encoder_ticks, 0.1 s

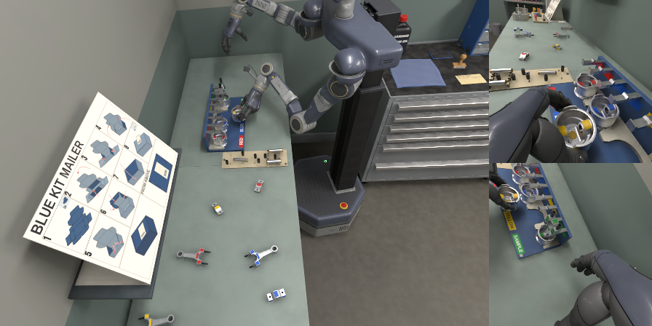R joints 74 81 -56 97 86 -103 -6, 422 -367 242, -24 -11 -97, 87 41 -26, 96, tips 15 -12 123, 21 106 124, 4 106 125, -13 107 122, -28 104 102. L joints -42 33 -24 79 -45 -114 139, 471 -52 73, 66 -10 -74, -16 -99 -1, 61, tips 14 -9 125, 24 -86 126, 7 -86 125, -10 -43 56, -22 -42 51. Torso joints 591. Base. Camera 520 1110 1074, -2 -64 -77, -99 14 -9
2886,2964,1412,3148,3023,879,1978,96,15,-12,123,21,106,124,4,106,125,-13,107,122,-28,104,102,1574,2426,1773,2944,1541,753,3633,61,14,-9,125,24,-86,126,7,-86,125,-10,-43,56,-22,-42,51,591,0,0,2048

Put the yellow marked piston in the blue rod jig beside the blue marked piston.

2885,2964,1412,3148,3023,879,1980,96,15,-12,123,21,106,124,4,106,125,-13,107,122,-28,104,102,1493,2497,1831,2801,1547,794,3681,47,17,-39,120,23,-70,124,6,-70,122,-10,-43,56,-22,-42,51,591,0,0,2048
